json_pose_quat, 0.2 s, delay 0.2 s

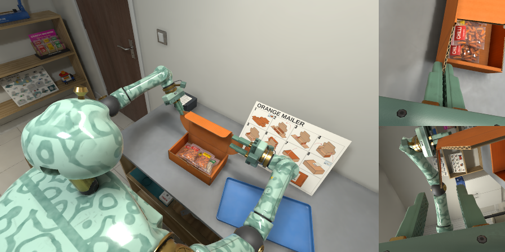R 572 -148 1064, 1 100 -2, -6 -2 -100, 40. L 631 171 1020, -2 -57 -82, -100 3 0, 2. Base. Camera 51 -277 1657, 58 40 -71, 59 -81 2
{"right": {"position": [0.572, -0.148, 1.064], "rotation": [0.700, -0.714, 0.024, 0.016], "gripper": 0.040}, "left": {"position": [0.631, 0.171, 1.020], "rotation": [0.213, 0.665, -0.686, 0.206], "gripper": 0.002}, "base": [0.000, 0.000, 0.000]}

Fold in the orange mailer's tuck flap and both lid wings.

{"right": {"position": [0.590, -0.179, 1.064], "rotation": [0.555, -0.770, -0.288, -0.127]}, "left": {"rotation": [0.217, 0.664, -0.685, 0.208], "gripper": 0.000}}
